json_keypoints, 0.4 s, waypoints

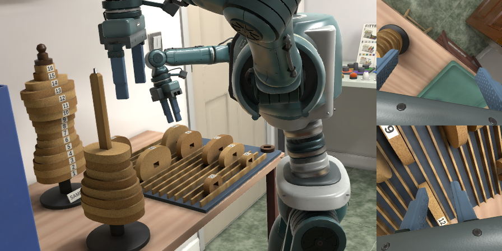R 389 -344 191, -25 14 -96, -76 58 28, 33. L 316 327 469, 0 0 -100, 0 100 0, 110. Base. Camera 64 1143 654, 18 -94 -31, -98 -16 -8
{"right": {"points": [419.1, -360.5, 306.4, 409.3, -359.4, 183.9, 368.8, -328.6, 198.9]}, "left": {"points": [315.9, 326.8, 588.5, 315.9, 391.7, 468.5, 315.9, 261.7, 468.5]}, "base": [0.0, 0.0, 0.000]}

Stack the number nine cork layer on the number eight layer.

{"right": {"points": [382.0, -402.6, 275.7, 390.5, -432.5, 156.8, 343.7, -407.8, 159.0]}, "left": {"points": [316.0, 326.8, 588.5, 316.0, 391.7, 468.5, 316.0, 261.7, 468.5]}, "base": [0.1, 0.0, 0.000]}
